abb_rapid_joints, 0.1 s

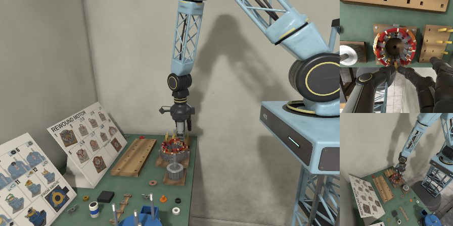R joints 15 35 -16 130 17 15 49, 481 -261 888, -1 -9 -100, -7 -99 9, 2, tips 0 -14 175, 30 95 176, 0 12 177, -30 95 176. Torso joints 563. Base. Camera 438 639 1292, 10 -95 -30, -99 -10 -4
MoveAbsJ [14.9,35.0,-16.3,129.7,17.2,15.3,49.5], vmax, fine, tool0;
g_MoveTo 2.2;
Set_thumb [0.0,-13.9,175.3];
Set_index [30.3,94.7,176.1];
Set_middle [0.0,11.6,177.4];
Set_ring [-30.3,94.8,176.1];
Set_torso [563.3];
Set_base [0.0,0.0,0.0];

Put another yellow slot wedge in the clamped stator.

MoveAbsJ [16.1,35.6,-15.1,129.7,17.6,14.4,48.7], vmax, fine, tool0;
g_MoveTo 0.0;
Set_thumb [0.0,-1.9,170.1];
Set_index [30.3,95.6,176.3];
Set_middle [0.0,-7.2,168.4];
Set_ring [-30.3,94.9,176.1];
Set_base [0.1,0.0,0.0];
